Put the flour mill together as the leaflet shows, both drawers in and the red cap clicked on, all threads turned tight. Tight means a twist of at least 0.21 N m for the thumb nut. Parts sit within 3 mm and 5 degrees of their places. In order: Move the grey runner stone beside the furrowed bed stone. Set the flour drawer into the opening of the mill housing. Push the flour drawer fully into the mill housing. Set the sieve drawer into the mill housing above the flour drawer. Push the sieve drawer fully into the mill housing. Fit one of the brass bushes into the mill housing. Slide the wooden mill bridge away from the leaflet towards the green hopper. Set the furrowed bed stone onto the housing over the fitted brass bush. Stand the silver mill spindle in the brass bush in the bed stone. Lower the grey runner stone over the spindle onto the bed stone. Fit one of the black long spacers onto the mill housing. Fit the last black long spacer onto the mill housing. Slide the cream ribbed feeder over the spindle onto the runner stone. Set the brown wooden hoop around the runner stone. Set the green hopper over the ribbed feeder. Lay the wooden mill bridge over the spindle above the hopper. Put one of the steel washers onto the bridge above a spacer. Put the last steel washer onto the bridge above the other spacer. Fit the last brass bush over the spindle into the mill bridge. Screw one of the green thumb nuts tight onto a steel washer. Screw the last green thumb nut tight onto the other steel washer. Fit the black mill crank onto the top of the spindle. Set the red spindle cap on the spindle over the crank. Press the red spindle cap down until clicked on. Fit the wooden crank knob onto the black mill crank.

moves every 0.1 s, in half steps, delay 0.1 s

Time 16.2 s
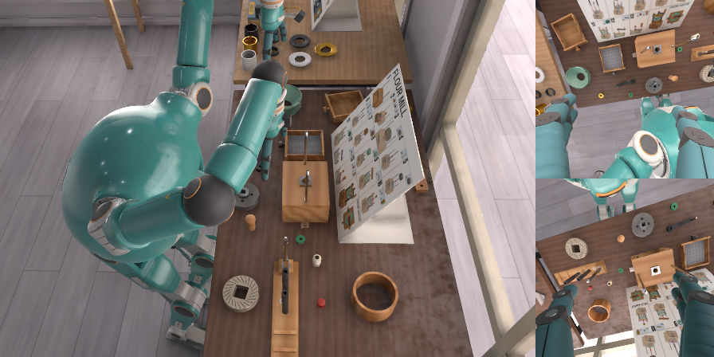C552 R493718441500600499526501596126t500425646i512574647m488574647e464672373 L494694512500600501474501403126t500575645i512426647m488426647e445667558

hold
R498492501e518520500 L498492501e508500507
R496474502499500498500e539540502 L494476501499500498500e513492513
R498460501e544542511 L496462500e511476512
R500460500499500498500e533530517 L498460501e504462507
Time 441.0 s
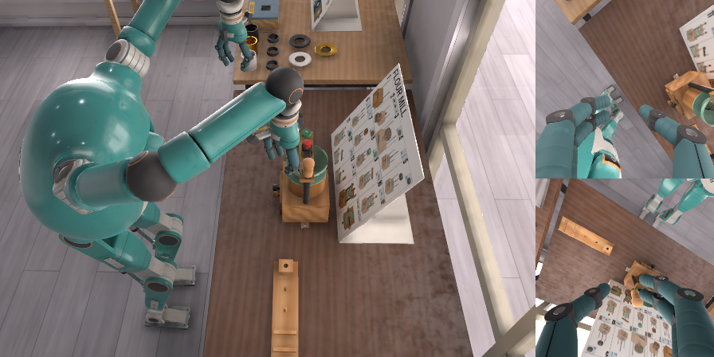C552 R499707424497600505452495587039t500471646i512528646m488527646e438666383 L467718532500600501578501437040t500529645i512472646m488472646e426678592

hold
hold
hold
hold
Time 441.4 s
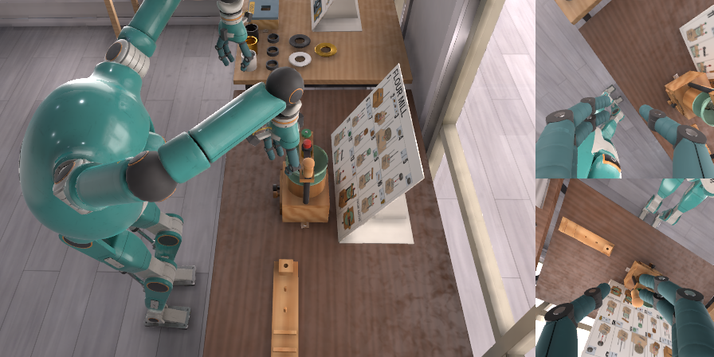C552 R499707424497600505452495587039t500471646i512528646m488527646e438666383 L467718532500600501578501437040t500529645i512472646m488472646e426678592

hold
hold
hold
hold
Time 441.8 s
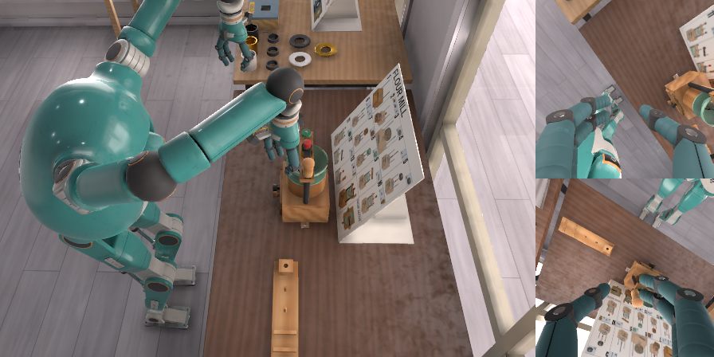C552 R499707424497600505452495587039t500471646i512528646m488527646e438666384 L467718532500600501578501437040t500529645i512472646m488472646e426678592

done
